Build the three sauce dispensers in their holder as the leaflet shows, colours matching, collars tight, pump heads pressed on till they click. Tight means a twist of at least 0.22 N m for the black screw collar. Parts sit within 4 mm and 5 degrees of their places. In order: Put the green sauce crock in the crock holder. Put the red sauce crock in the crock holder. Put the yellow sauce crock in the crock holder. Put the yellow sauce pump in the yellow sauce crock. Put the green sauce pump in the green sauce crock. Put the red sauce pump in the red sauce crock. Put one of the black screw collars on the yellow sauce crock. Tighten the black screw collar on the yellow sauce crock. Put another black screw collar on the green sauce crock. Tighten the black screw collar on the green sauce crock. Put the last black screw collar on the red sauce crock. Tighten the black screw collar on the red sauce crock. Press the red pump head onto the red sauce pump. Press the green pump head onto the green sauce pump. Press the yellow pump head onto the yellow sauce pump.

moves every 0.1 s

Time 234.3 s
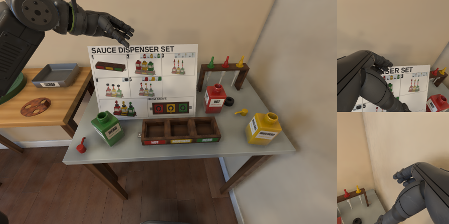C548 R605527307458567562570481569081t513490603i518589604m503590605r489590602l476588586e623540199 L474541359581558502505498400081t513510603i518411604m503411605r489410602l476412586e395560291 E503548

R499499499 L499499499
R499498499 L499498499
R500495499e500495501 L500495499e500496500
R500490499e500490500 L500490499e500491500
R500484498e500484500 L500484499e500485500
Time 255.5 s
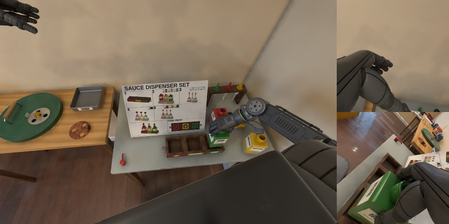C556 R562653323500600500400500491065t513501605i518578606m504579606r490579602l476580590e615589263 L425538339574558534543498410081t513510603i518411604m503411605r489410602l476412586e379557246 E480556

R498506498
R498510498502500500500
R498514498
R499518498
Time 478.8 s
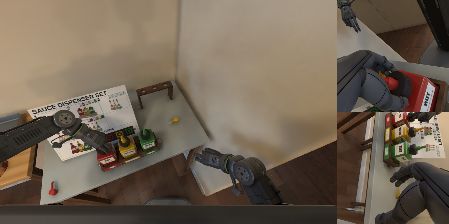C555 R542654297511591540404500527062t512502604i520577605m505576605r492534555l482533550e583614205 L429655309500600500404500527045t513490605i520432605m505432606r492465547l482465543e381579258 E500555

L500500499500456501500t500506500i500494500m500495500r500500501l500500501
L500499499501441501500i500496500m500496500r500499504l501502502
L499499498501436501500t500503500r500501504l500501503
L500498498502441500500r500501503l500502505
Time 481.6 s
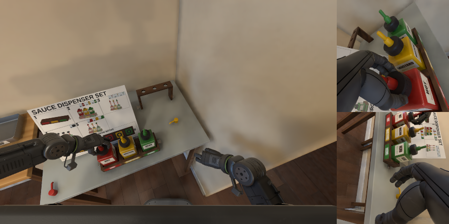C555 R542654297511591540404500527062t512502604i520577605m505576605r492534555l482533550e583614205 L428656308499600499421498438039t515486605i520434605m504434605r492467550l482467546e375568246 E500555

L500500500500551499500t499480495i499510498m501511497r500500498l500499498
L501500500500559499500t498482496r500499498
L501499500499566498500m501511498
L501499500499563498500l500499499e517527532
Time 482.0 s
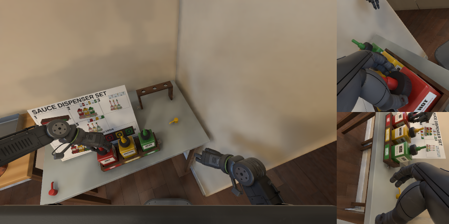C555 R542654297511591540404500527062t512502604i520577605m505576605r492534555l482533550e583614205 L428656309499600500400499490040t514487604i520434605m505434605r492466548l482466544e378575252 E500555

L501499500499545499500t499479496m500512498r499499499
Lt499477495i499512498m500513497l500499499
Lt500476494
L501499499t500475494r500499499
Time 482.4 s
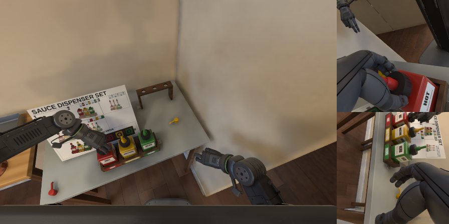C555 R542654297511591540404500527062t512502604i520577605m505576605r492534555l482533550e583614205 L428655309500600500404500529040t514487604i521435605m505434605r491465547l482465543e381579258 E500555

hold
Lt500476495
Lt500489499i499505500m500506499
Lt500501500i500499500m500500501r500501500
L501499499500498500500m500499500
L501499499500496500500t500501500i500498500m500498500
L501500499500483500500t500501500i500498500m500498500
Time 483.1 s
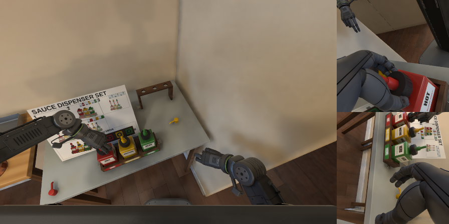C555 R542654297511591540404500527062t512502604i520577605m505576605r492534555l482533550e583614205 L428655309500600500404500527044t514489605i521433605m506433606r492465547l482465543e381579258 E500555

L501500499500464500500t500503500i500497500m500497500
L500500499500446500500t499506500i500495500m500495500r500501502l500501501
L500499498501437501500t499504500i499496500r500501505l500502504
L499498498501438500500t499502500m500498500l500501503
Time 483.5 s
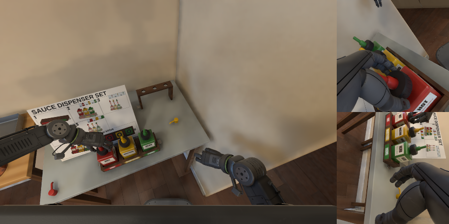C555 R542654296511591540404500527062t512502604i520577605m505576605r492534555l482533550e583614205 L428656309498600499403498477053t513494605i521429605m506428606r492466549l482466544e377573250 E500555

L501498499502446499500l501502503
L503498499502453498500r500499504l501501503
L505498499501456498500e499503482
L504498499501454499500e502515477
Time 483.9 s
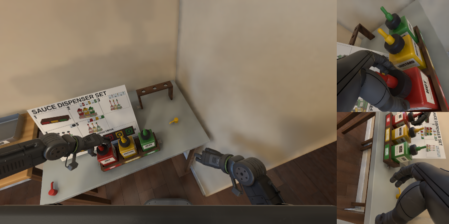C555 R542654297511591540404500527062t512502604i520577605m505576605r492534555l482533550e583614205 L428656308499600498432498427054t513494605i520428605m506428606r492466554l482468548e375569245 E500555

L502498500501449500500r500500502l500500501
L500498501502442501500t500499500l500500501
L499497502503439501500
L498497501503452501500
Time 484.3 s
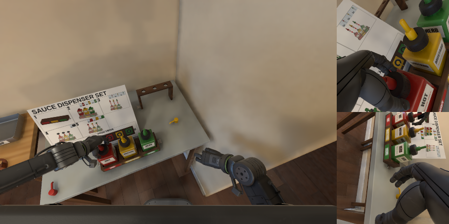C555 R542654297511591540404500527062t512502604i520577605m505576605r492534555l482533550e583614205 L429656309500600498487498401053t513494605i520428605m506428606r492466556l482468549e378579237 E500555

hold
hold
L500500499500497501500
hold
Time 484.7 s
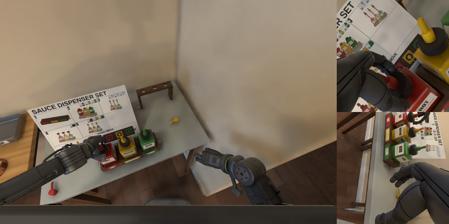C555 R542654297511591540404500527062t512502604i520577605m505576605r492534555l482533550e583614205 L428655309500600500511500401053t513493605i520428605m506428606r492466556l482468550e381586234 E500555

hold
hold
L501500500t500496500i500505500m500505500
Lt500490500i500511500m500511500
L501500500500501500500t500498500i500501500m500502499
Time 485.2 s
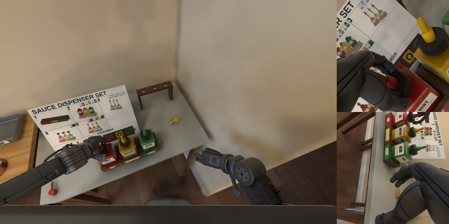C555 R542654297511591540404500527062t512502604i520577605m505576605r492534555l482533550e583614205 L428655309500600500511500401045t513490605i520432605m506432606r492466556l482468550e381586234 E500555

Lt500487498i499505499m500505498r500500498l500499499
Lt501475494i499510498m499510496l500500498
L500499499500502500500t502467491i499516498m499515496r500500497l501500498
L500499499500507500500i499515498l501500498
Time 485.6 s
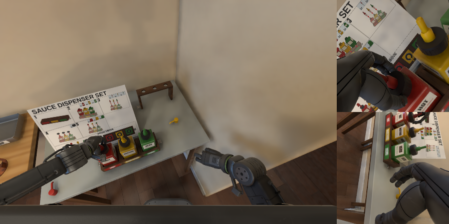C555 R542654297511591540404500527062t512502604i520577605m505576605r492534555l482533550e583614205 L429655309500600500510500400041t513487604i520434605m505433605r492466554l482467548e381586234 E500555

L500499500500512500500t503468490i498518496m500518495r500500498l501499498
L501499500500518500500i498518496r500500498
L501499500500521500500t502475494i499514498m500513497r500500498l500500498
L500499500500523500500t501476494i499512498m500511497r500500498l500500498
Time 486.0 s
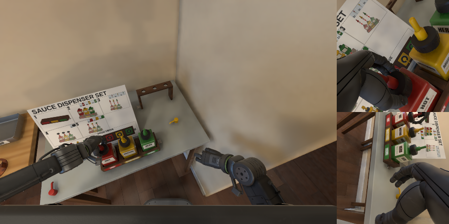C555 R542654297511591540404500527062t512502604i520577605m505576605r492534555l482533550e583614205 L429655309500600500492500400040t514487605i520435605m505435605r492466551l483467546e379581236 E500555

L501500499500523500500t501475494m500512497r500500498
L501500499500523500500t500478495m501511497r500500498l500499498
L501500499500523500500
L501499499500523500500i499511498r500499498
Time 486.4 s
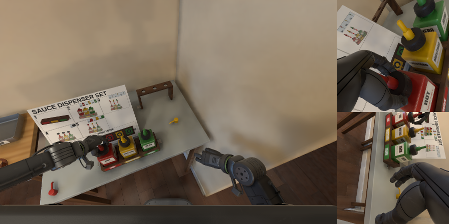C555 R542654297511591540404500527062t512502604i520577605m505576605r492534555l482533550e583614205 L429655309499600500466500406040t513488605i520434605m505435605r492466549l482466544e376575239 E500555

L501499499500523500500
L501499499500524499500t500474494i499513498m500512497l500499499
L500499499500523499500t499470491i499516497m500514496r499499499
L501499499500519500500t498467490i499517497m500515496
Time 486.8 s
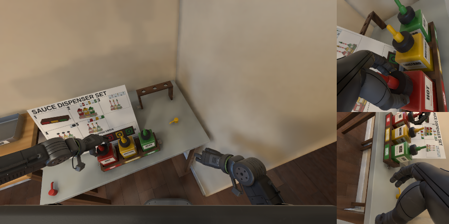C555 R542654297511591540404500527062t512502604i520577605m505576605r492534555l482533550e584614205 L429655309500600500445500416040t516487605i519434605m505435605r492465548l482465543e375570243 E500555

L501499499500499500500
Lt494467490
Li500518496r500499500
hold
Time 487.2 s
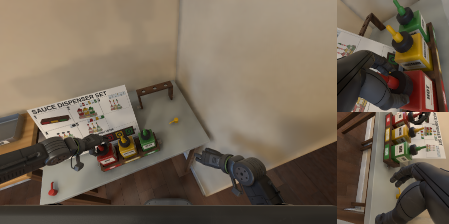C555 R542654297511591540404500527062t512502604i520577605m505576605r492534555l482533550e583614205 L428655309500600500443500418040t516487605i519434605m504435605r491464547l482465542e375570243 E500555

hold
Lt498471492i499516497m501513496
Lt497486497i500507499m501506498
Lt499500500i500499500m499500500
Lt500501500i500499500m500499500
Lt500501500i500498500m500498500
Lt500501500i500498500m500498500
Lt500503500i500496500m500496500
